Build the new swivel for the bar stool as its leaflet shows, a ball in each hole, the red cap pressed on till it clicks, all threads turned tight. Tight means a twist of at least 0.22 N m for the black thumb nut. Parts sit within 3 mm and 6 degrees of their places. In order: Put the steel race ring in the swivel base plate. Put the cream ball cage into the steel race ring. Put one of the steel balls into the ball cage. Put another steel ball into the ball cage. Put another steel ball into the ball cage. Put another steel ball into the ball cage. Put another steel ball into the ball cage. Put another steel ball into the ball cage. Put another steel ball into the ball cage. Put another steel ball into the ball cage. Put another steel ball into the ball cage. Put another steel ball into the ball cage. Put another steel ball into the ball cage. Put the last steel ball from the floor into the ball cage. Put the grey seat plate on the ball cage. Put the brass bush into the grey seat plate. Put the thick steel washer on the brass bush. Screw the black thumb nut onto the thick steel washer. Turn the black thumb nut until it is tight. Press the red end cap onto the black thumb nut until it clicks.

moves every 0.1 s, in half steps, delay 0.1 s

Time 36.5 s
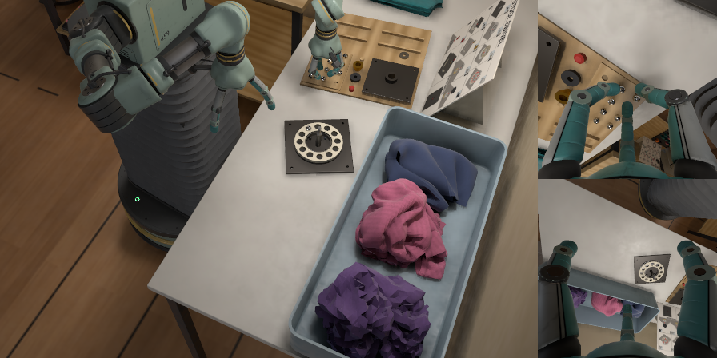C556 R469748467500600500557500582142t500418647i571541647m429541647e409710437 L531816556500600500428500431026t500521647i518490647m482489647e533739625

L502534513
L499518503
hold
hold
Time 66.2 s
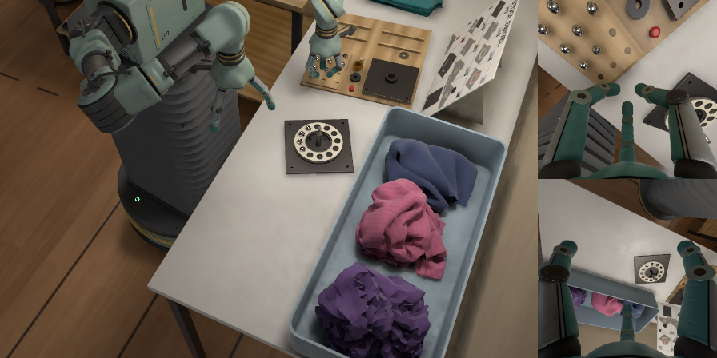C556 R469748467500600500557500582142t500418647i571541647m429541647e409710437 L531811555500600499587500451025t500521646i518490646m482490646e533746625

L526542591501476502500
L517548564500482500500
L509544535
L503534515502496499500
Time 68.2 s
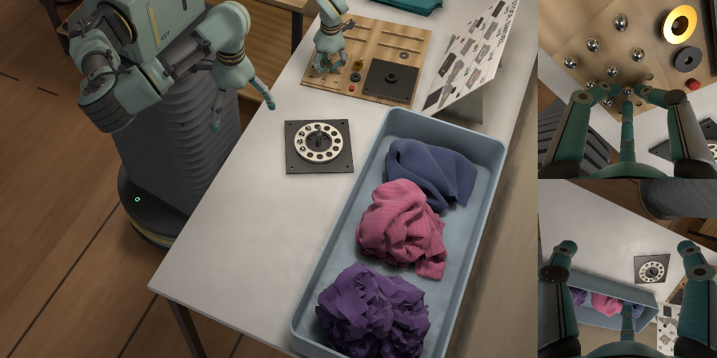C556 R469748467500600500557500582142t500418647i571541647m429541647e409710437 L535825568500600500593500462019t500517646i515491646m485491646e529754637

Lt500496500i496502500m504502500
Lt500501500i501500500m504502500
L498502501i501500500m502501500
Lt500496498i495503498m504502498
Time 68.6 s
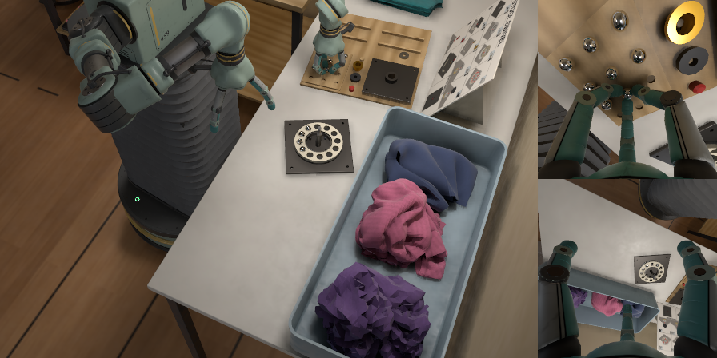C556 R469748467500600500557500582142t500418647i571541647m429541647e409710437 L534826568500600500593500462016t500517647i514492647m488493647e529754637

Lt500492497i491505496m507504496
L498498501i490505495m508505495
L498482501i491505496
L497460499
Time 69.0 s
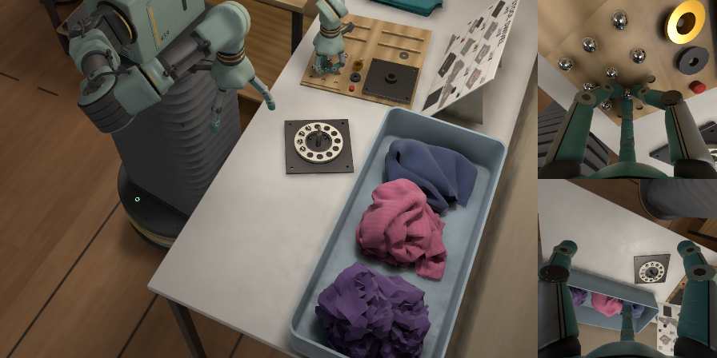C556 R469748467500600500557500582142t500418647i571541647m429541647e409710437 L534825568500600500593500462013t500515646i513492646m489493646e529754637

L496426491m507504496
L491398477500502500500
L487388453500504500500
L483392429500504500500
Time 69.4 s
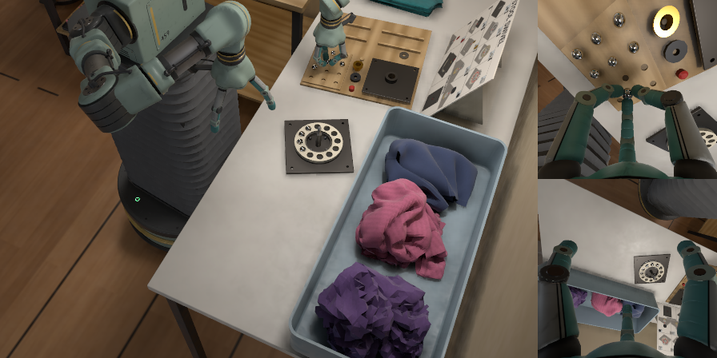C556 R469748467500600500557500582142t500418647i571541647m429541647e409710437 L534810564500600500592500462013t500515646i513493646m489493646e530747634

L476412405500504500500
L474430387500504500500
L469448376500504500500
L468458372500504500500
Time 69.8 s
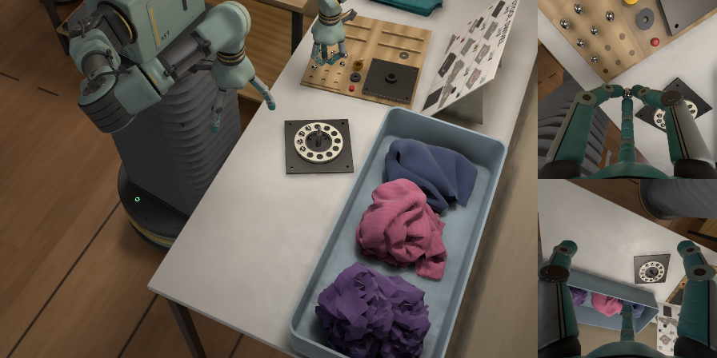C556 R470748467500600500557500582142t500418647i571541647m429541647e409710437 L530797546500600500591500459013t500515646i513493646m489493646e534740616

L467468370500504500500
L469478369500504500500
L470496371
L468512372499504498500
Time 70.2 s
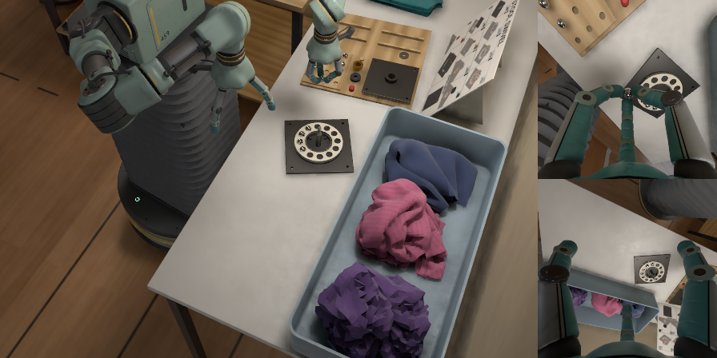C556 R469748467500600500557500582142t500418647i571541647m429541647e409709437 L525793523500600501590501457013t500515646i513493646m489493646e534737592

L468524372497504499500
L469530373497504499500
L470542378497504499500
L471556387499504498500
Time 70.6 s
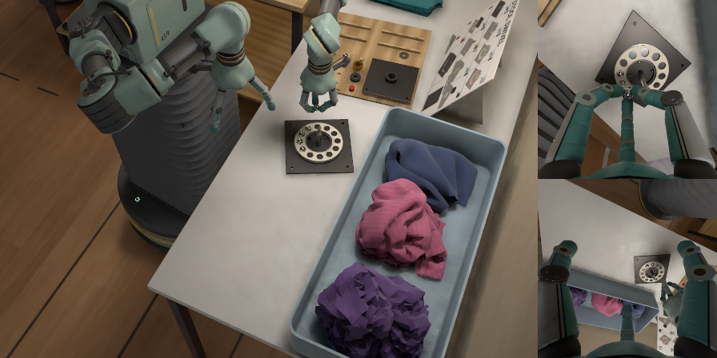C556 R469748466500600500557500582142t500418647i571541647m429541647e409709437 L519799500500600500589501455013t500515646i513493646m489493646e527740570

L476576408499504498500
L483588432499504498500
L491586462
L497572485t500493497m507503496
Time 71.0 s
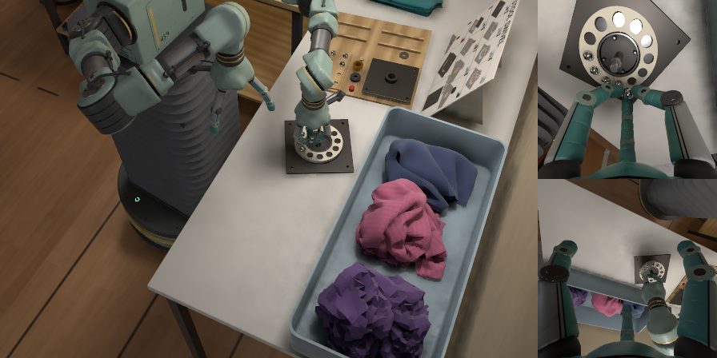C556 R469748466500600500557500582142t500418647i571541647m429541647e409709437 L516813485500600501588500453013t500515646i513493646m489493646e520749556

L501550497
L498532501
L499516503
hold
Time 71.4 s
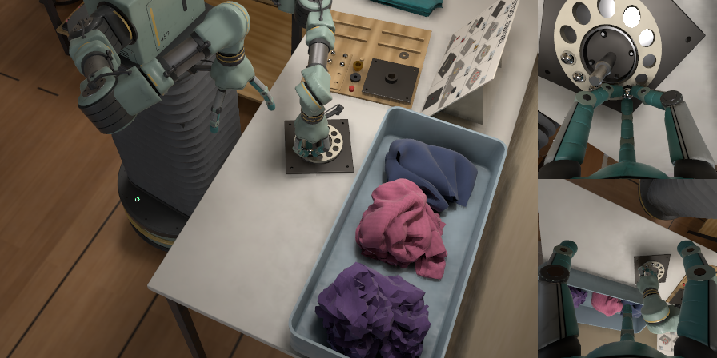C556 R469748467500600500557500582142t500418647i571541647m429541647e409709437 L516821485500600500588500453013t500515646i513492647m489493646e519754555

hold
hold
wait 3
L499498506
hold
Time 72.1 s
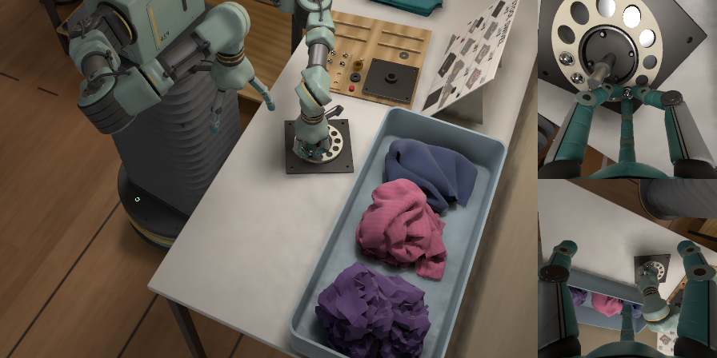C556 R469748466500600500557500582142t500418647i571541647m429541647e409709437 L516821485500600500588500453013t500515646i513492647m489493646e519754555

hold
L501496504
hold
L499496503
Lt500497499i496503498m504501499
L499496503t500501500i499500500m501500500
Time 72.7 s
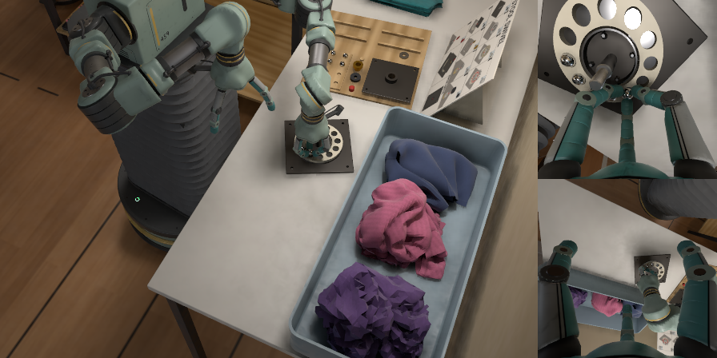C556 R469748466500600500557500582142t500418647i571541647m429541647e409709437 L516821485500600500588500453013t500515646i513492647m489493646e519754556

L499486503t500502500i501499500m499499500
L499470503t500503500i502499500m498499500
L500442510t500503500i503498500m496498500
L500410522500498500500t500503500i504498500m495498500
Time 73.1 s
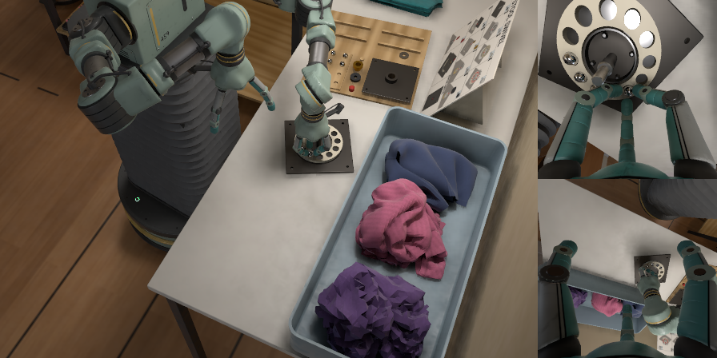C556 R469748466500600500557500582142t500418647i571541647m429541647e409710437 L516817485500600500588500453018t500518646i515491647m487492646e520751556

L503396547500496500500
L507404578t500502500m497499500
L511430609501494502500
L514456626
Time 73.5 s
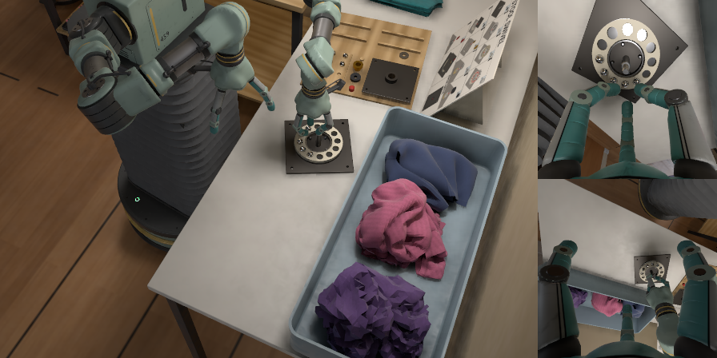C556 R469748466500600500557500582142t500418647i571541647m429541647e409709437 L517801496501600500589499455025t500521646i518490647m483490646e526741567

L513478636501494502500
L514492641500494500500
L512502642500494500500e531516634
L514506641501494502500
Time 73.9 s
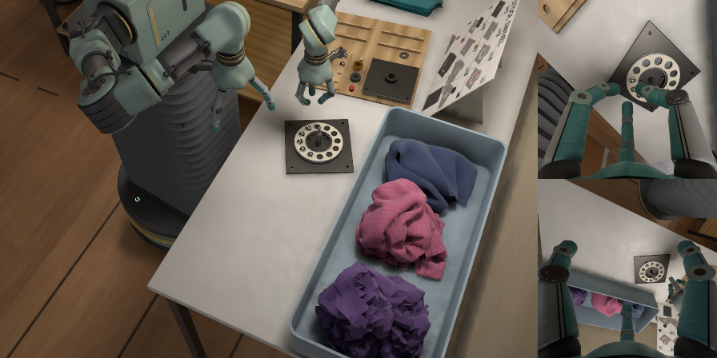C556 R469748467500600500557500582142t500418647i571541647m429541647e409710437 L520799517501600499591499458025t500521647i518489647m482490646e532740584

L513512639501494502500
L514512638501494502500
L513518639
L512524637503496501500
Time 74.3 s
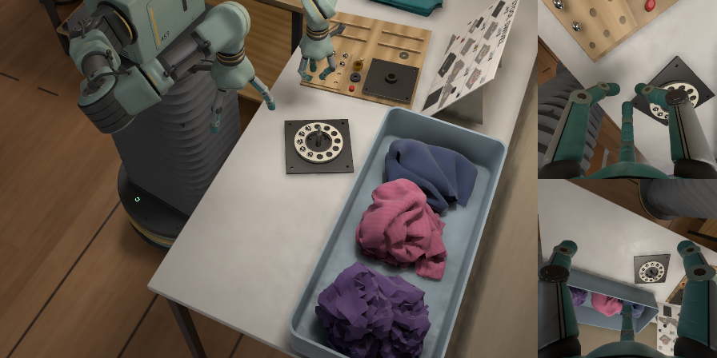C556 R469748467500600500557500582142t500418647i571541647m429541647e409710437 L523801545500600499592500461025t500521647i518489647m482490646e535743615

L511538630502494499500
L510556621500494500500
L508570601500494500500
L505576572
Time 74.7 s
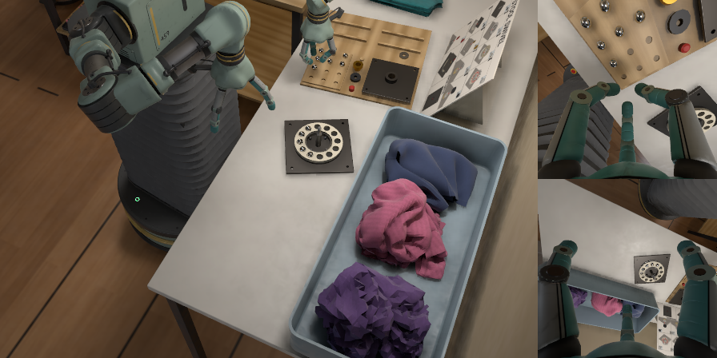C556 R469748467500600500557500582142t500418647i571541647m429541647e409710437 L525810566500600499593500465025t500521647i518489647m482490646e530748637

L502568542
L501552519
L499532506
hold
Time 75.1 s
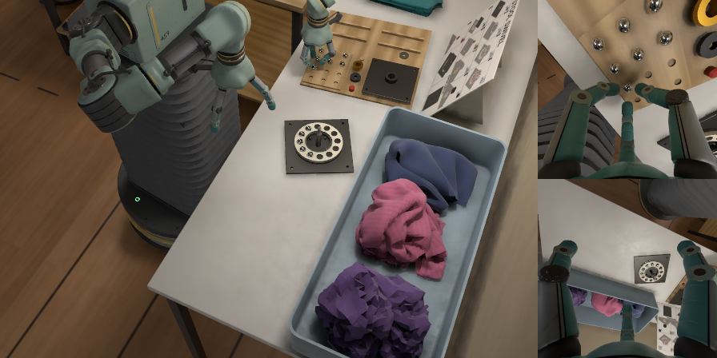C556 R470748467500600500557500582142t500418647i571541647m429541647e409710437 L526821572500600500594500465025t500521647i518489647m482490646e527752642

L497502499
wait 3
L497498499
L498498497
hold
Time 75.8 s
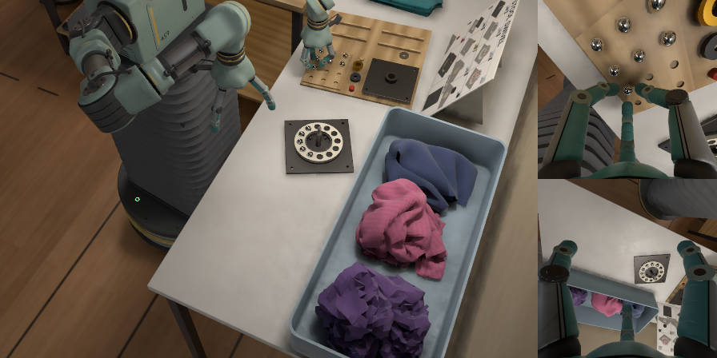C556 R469748467500600500557500582142t500418647i571541647m429541647e409710437 L525822572500600500594500465025t500521647i518489647m482490646e527753641

hold
hold
L496514498t500496500i496503500m503502500
L495528496t500495500i495503500m504502500
L495528496t500495500
